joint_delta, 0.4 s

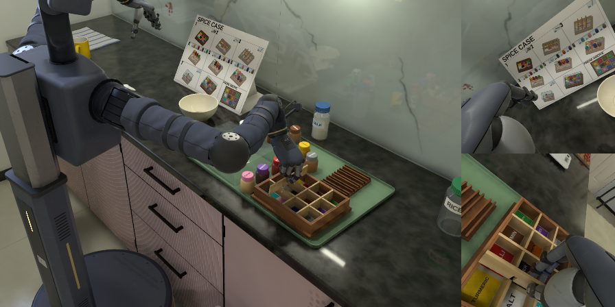R joints 50 89 -58 111 60 -103 122, 378 -550 79, -1 7 -100, -21 -97 -7, 0, tips 15 39 124, 24 54 126, 7 55 125, -10 43 56, -22 41 51. L joints 107 44 -70 116 80 -102 69, 479 149 333, 0 0 -100, -100 0 0, 96, tips 15 12 123, 21 -106 124, 4 -106 125, -13 -107 122, -28 -104 102. Torso joints 633. Base. Camera -621 -1148 960, 63 52 -57, 64 -77 0

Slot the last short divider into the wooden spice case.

R497502498496499507498500t502515495i498491497m499494497r500500500l500500500 L500499500500500500500500 B500500500
